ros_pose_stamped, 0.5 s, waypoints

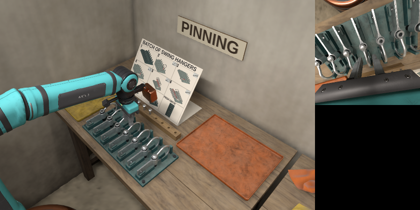R 593 111 118, 1 1 -100, -6 100 1, 28. Base. Camera 258 -609 900, 42 62 -66, 83 -56 0
pose: {position: {x: 0.5925, y: 0.1105, z: 0.1179}, orientation: {x: -0.028, y: 1.000, z: 0.005, w: 0.005}}
gripper: {position: 0.0284}
base: {forward: 0.0000, left: 0.0000, turn_left: 0.000}

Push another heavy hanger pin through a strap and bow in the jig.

pose: {position: {x: 0.7143, y: 0.1618, z: 0.1178}, orientation: {x: 0.396, y: 0.918, z: -0.003, w: -0.001}}
